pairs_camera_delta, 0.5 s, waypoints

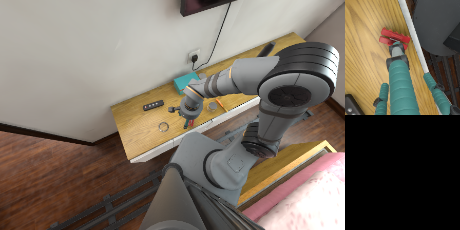R 83 28 675, 0 37 93, 73 64 -25, 83. Base. Camera 1293, 0 -36 -93

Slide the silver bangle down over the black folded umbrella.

position x=-55 y=+11 z=-2 rotation rx=-0.2 ry=-11.4 rz=-28.9 grip=+15 | base forward=+0 left=+0 turn_left=+0.0
